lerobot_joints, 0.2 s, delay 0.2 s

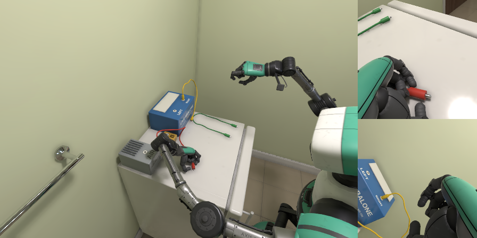R joints 102 71 -44 115 74 -64 1, 580 -259 1147, 65 -9 -76, 65 59 49, 13, tips 17 27 107, 18 67 108, 7 44 74, -10 40 66, -21 39 60. L joints 94 20 -63 50 110 -105 -57, 567 94 848, -40 8 -91, 18 98 0, 16, tips 17 -25 106, 17 -68 108, 7 -44 74, -11 -40 68, -21 -39 59. Torso joints 127. Base. Camera 293 526 1553, 49 -60 -63, -78 -63 -1
{"right_j1.pos": 102.4, "right_j2.pos": 71.0, "right_j3.pos": -44.2, "right_j4.pos": 115.0, "right_j5.pos": 74.1, "right_j6.pos": -63.9, "right_j7.pos": 1.0, "right_grip.pos": 14, "right_thumb_x.pos": 16.7, "right_thumb_y.pos": 26.9, "right_thumb_z.pos": 106.6, "right_index_x.pos": 17.8, "right_index_y.pos": 67.0, "right_index_z.pos": 107.6, "right_middle_x.pos": 6.6, "right_middle_y.pos": 43.6, "right_middle_z.pos": 74.2, "right_ring_x.pos": -10.0, "right_ring_y.pos": 40.2, "right_ring_z.pos": 65.8, "right_little_x.pos": -21.2, "right_little_y.pos": 38.8, "right_little_z.pos": 59.7, "left_j1.pos": 94.3, "left_j2.pos": 20.1, "left_j3.pos": -63.4, "left_j4.pos": 50.5, "left_j5.pos": 110.1, "left_j6.pos": -105.5, "left_j7.pos": -56.8, "left_grip.pos": 17, "left_thumb_x.pos": 17.0, "left_thumb_y.pos": -25.2, "left_thumb_z.pos": 106.4, "left_index_x.pos": 17.0, "left_index_y.pos": -68.4, "left_index_z.pos": 107.9, "left_middle_x.pos": 6.6, "left_middle_y.pos": -43.8, "left_middle_z.pos": 73.7, "left_ring_x.pos": -10.5, "left_ring_y.pos": -40.4, "left_ring_z.pos": 67.5, "left_little_x.pos": -21.4, "left_little_y.pos": -38.7, "left_little_z.pos": 59.5, "t1.pos": 127.3, "forward.pos": 0.0, "left.pos": 0.0, "turn_left.pos": 0.0}

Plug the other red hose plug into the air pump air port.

{"right_j1.pos": 102.4, "right_j2.pos": 71.1, "right_j3.pos": -44.2, "right_j4.pos": 115.0, "right_j5.pos": 74.1, "right_j6.pos": -63.8, "right_j7.pos": 1.0, "right_grip.pos": 14, "right_thumb_x.pos": 16.8, "right_thumb_y.pos": 26.9, "right_thumb_z.pos": 106.6, "right_index_x.pos": 17.8, "right_index_y.pos": 67.1, "right_index_z.pos": 107.6, "right_middle_x.pos": 6.6, "right_middle_y.pos": 43.6, "right_middle_z.pos": 74.3, "right_ring_x.pos": -10.1, "right_ring_y.pos": 40.1, "right_ring_z.pos": 65.4, "right_little_x.pos": -20.9, "right_little_y.pos": 38.8, "right_little_z.pos": 59.7, "left_j1.pos": 93.8, "left_j2.pos": 20.4, "left_j3.pos": -63.3, "left_j4.pos": 52.5, "left_j5.pos": 110.0, "left_j6.pos": -105.0, "left_j7.pos": -56.2, "left_grip.pos": 17, "left_thumb_x.pos": 17.1, "left_thumb_y.pos": -25.0, "left_thumb_z.pos": 106.4, "left_index_x.pos": 16.8, "left_index_y.pos": -68.1, "left_index_z.pos": 107.8, "left_middle_x.pos": 6.6, "left_middle_y.pos": -43.9, "left_middle_z.pos": 73.4, "left_ring_x.pos": -10.4, "left_ring_y.pos": -41.0, "left_ring_z.pos": 65.8, "left_little_x.pos": -20.9, "left_little_y.pos": -39.1, "left_little_z.pos": 59.3, "t1.pos": 127.3, "forward.pos": 0.1, "left.pos": 0.0, "turn_left.pos": 0.0}
